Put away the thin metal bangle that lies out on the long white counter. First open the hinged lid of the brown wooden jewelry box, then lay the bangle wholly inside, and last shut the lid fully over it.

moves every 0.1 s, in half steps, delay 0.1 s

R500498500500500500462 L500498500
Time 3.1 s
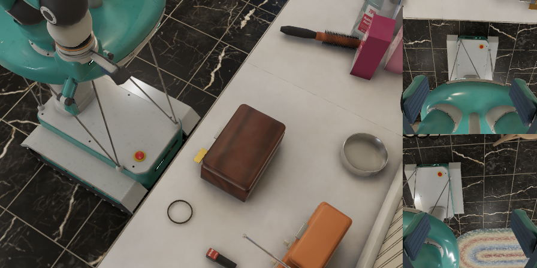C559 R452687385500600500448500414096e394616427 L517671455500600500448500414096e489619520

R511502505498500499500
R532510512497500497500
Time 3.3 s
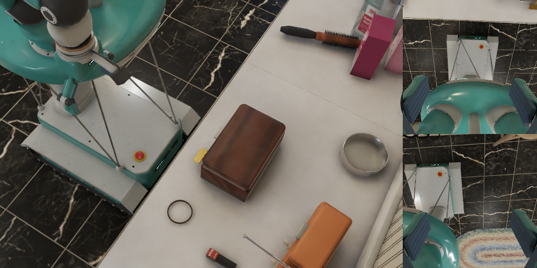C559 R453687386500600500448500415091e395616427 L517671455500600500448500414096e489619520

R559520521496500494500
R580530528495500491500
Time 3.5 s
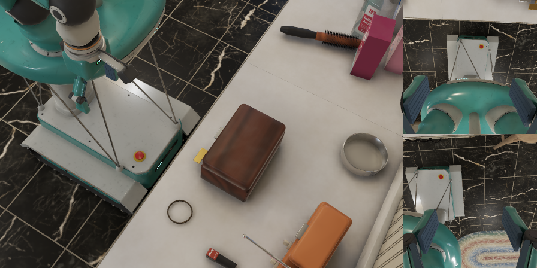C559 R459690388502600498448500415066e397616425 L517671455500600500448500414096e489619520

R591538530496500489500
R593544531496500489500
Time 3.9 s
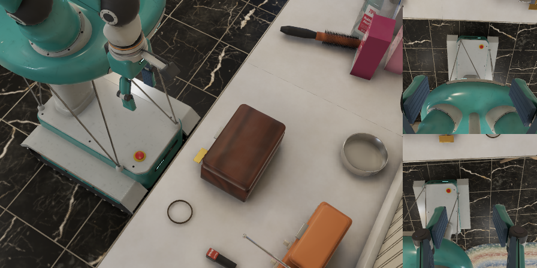C559 R479699394509599494448500415058e410618421 L518671455500600500448500414096e489619520

R585554530494500489500
R583558529495500487500
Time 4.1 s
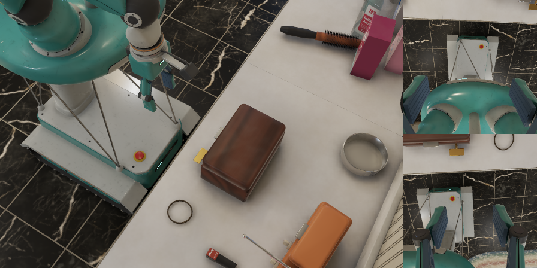C559 R488706397512599492447499415058e417619419 L518671455500600500448500414096e489619520

R580564528495500487500
R576570526494500489500
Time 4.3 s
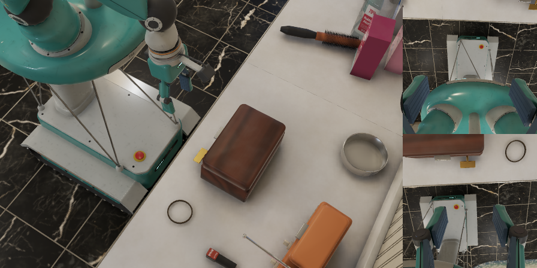C559 R497713400516598490447500415058e425621418 L518671455500600500448500414096e489619520

R570576524492500488500
R564582519493500486500
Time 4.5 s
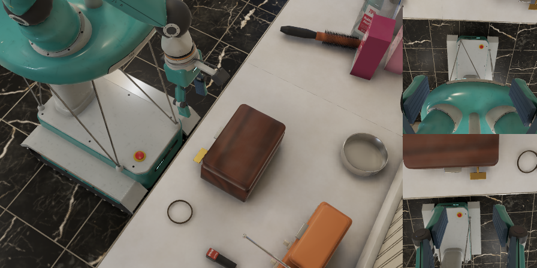C559 R505721403520597487447499415058e434624417 L518671455500600500448500414096e489619520

R548580514496500489500
R532572507
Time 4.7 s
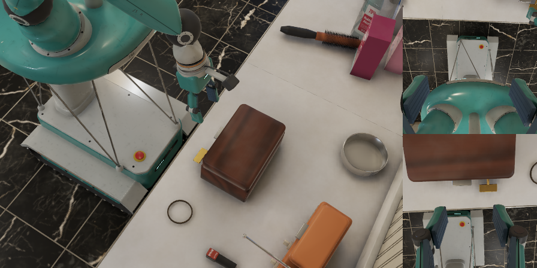C559 R511731404523596485447500415058e442628416 L518671455500600500448500414096e489619520

R518554503
R508536501499500497500
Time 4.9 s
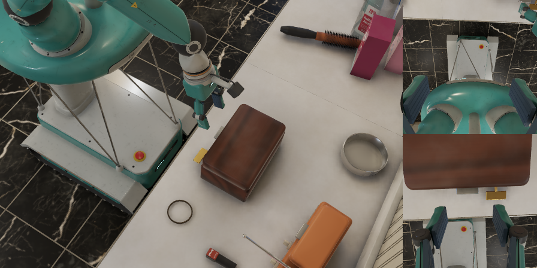C559 R513737405524596485447500415058e447632414 L518671455500600500448500414096e489619520

R503518499
hold
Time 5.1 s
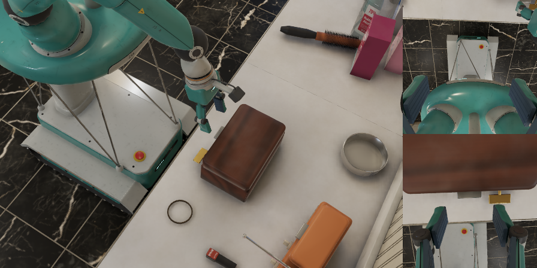C559 R514740405525596485447500415058e448633414 L518671455500600500448500414096e489619520

R498498499
hold
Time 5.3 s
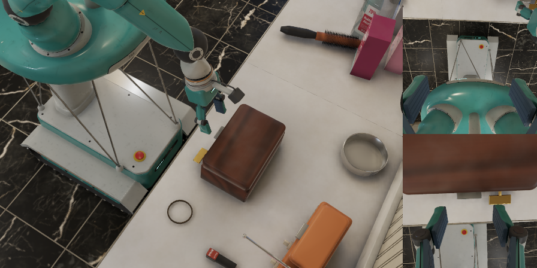C559 R514740405525596485447500415058e448633414 L518671455500600500448500414096e489619520

hold
hold
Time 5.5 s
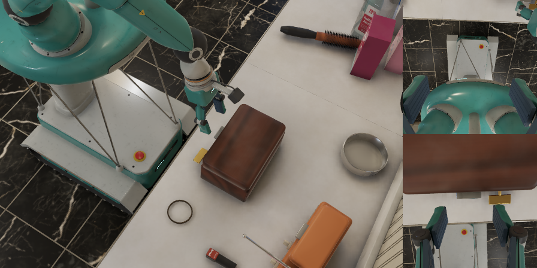C559 R513740405525596485447500415058e448633414 L518671455500600500448500414096e489619520

hold
R500494500
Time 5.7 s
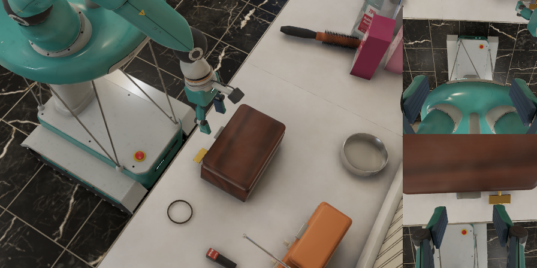C559 R513740404525596485447500415058e448633414 L518671455500600500448500414096e489619520

hold
hold
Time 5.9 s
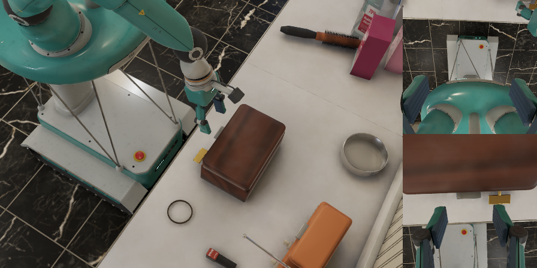C559 R514740404525596485447500415058e448633414 L518671455500600500448500414096e489619520

R500500500
R503516499
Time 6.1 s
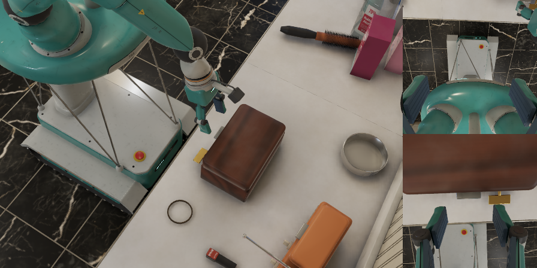C559 R514740404525596485447500415058e448633414 L518671455500600500448500414096e489619520

R505534498500500500492
R507540499
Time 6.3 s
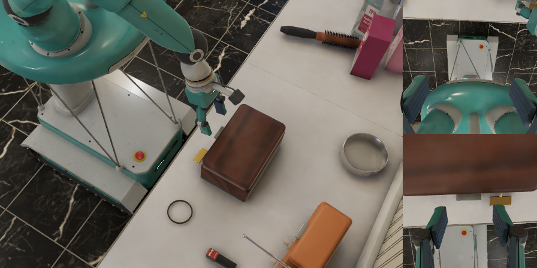C559 R514744404525596485447500415058e450636413 L518671455500600500448500414096e489619520

R508536497
R505526498
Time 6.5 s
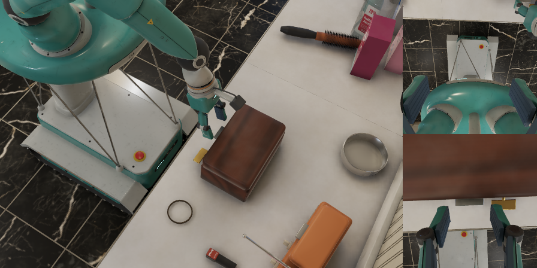C559 R515748404525596485447500415050e453638412 L518671455500600500448500414096e489619520

R503514499
hold
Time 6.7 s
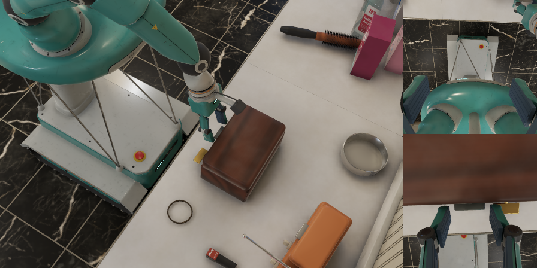C559 R516750404525596485447500415050e454640411 L518671455500600500448500414096e489619520

hold
R498498499500500500484
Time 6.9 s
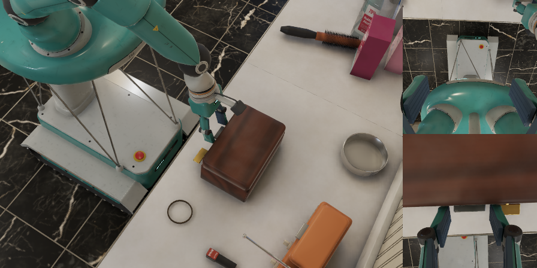C559 R516750404525596485447500415050e454640411 L518671455500600500448500414096e489619520

hold
hold
